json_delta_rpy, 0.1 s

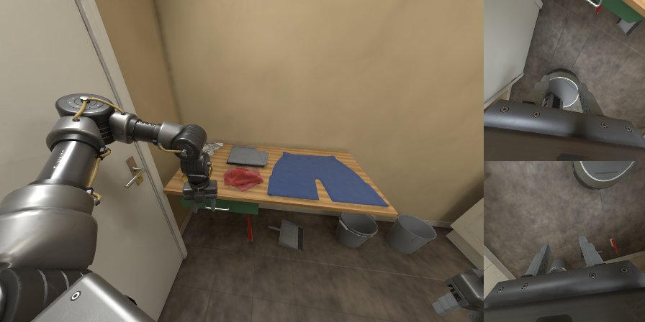R 439 -361 983, 0 0 -100, -18 98 0, 56. L 440 339 983, 0 0 -100, 50 -87 0, 56. Base. Head 25 34. Camera 130 38 1475, 75 35 -56, 42 -91 0

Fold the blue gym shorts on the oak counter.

{"base": {"forward": 22.7, "left": -0.1, "turn_left": -0.3}}
